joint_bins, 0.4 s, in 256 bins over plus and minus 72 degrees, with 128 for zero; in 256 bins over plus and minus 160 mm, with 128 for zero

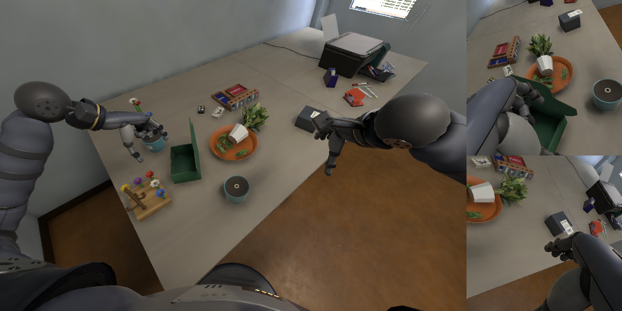R joints 68 55 -55 137 57 -100 69, 440 -192 328, 0 0 -100, 100 0 0, 96, tips 15 -12 123, 21 106 124, 4 106 125, -13 107 122, -28 104 102. L joints 14 56 8 125 83 -87 17, 421 272 309, -13 -29 -95, -91 41 0, 53, tips 15 0 124, 16 -93 125, 6 -43 74, -10 -40 66, -21 -39 59. Torso joints 728. Base. Camera 125 8 683, 61 7 -79, 12 -99 0

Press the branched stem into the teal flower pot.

128 128 128 128 128 128 128 255 128 128 128 128 128 128 128 128 128 128 128 128 128 128 128 125 127 130 104 149 120 88 70 128 118 128 128 138 128 128 128 128 128 128 128 128 128 128 128 128 128 128
